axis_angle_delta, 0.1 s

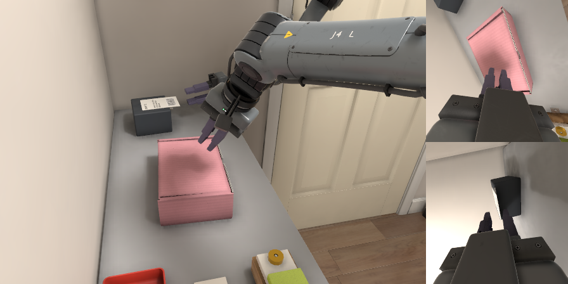R 450 -469 86, 99 8 -14, -14 -1 -99, 27. L 464 -103 142, 35 -34 -87, -66 57 -49, 14. Camera 581 469 497, -18 -83 -52, -98 21 0

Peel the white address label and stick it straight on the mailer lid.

right position: 0.0 0.0 0.0
left position: 3.3 1.1 0.4; rotation: -0.09 -0.06 -0.99 13.6; gripper: 0.0
